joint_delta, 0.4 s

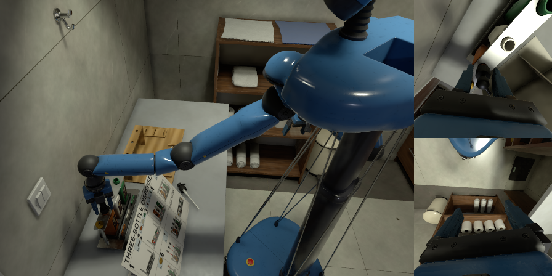R joints 5 -39 143 0 -90 22, 250 -230 959, 24 -2 -97, 45 89 9, 94. L joints 57 50 44 -3 -95 108, 402 742 997, -6 2 -100, -25 -97 0, 43. Torso joints 775. Base. Camera -352 888 1979, 56 -49 -67, -64 -77 2

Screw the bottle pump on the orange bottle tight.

L512492516532500576476
